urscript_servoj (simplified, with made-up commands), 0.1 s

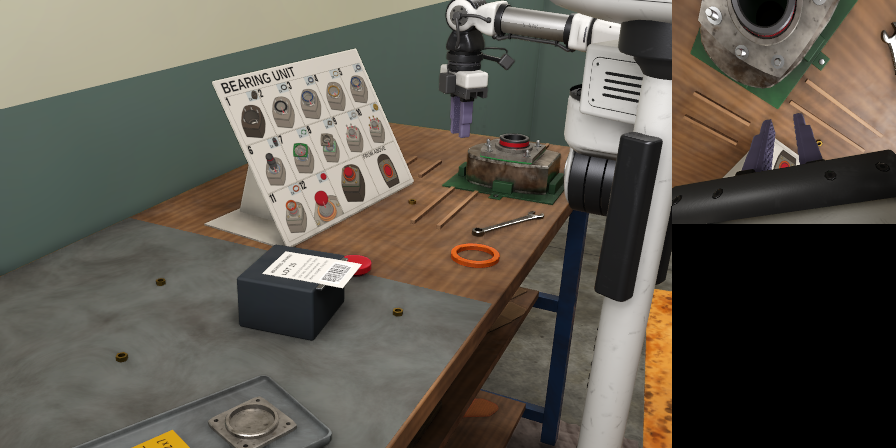R joints 73 107 -87 88 -74 94 125, 730 -255 975, 0 -1 -100, -94 33 0, 24. Torso joints 579. Base. Camera -245 845 1360, 72 -58 -38, -63 -78 0
servoj([1.2705, 1.8640, -1.5171, 1.5288, -1.2857, 1.6362, 2.1846])
rq_move(200)
set_torso([0.579])
set_base([0.000, 0.000, 0.0000])

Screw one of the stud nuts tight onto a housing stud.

servoj([1.2600, 1.8509, -1.5085, 1.5725, -1.2965, 1.6315, 2.0642])
set_base([0.000, 0.000, -0.0003])
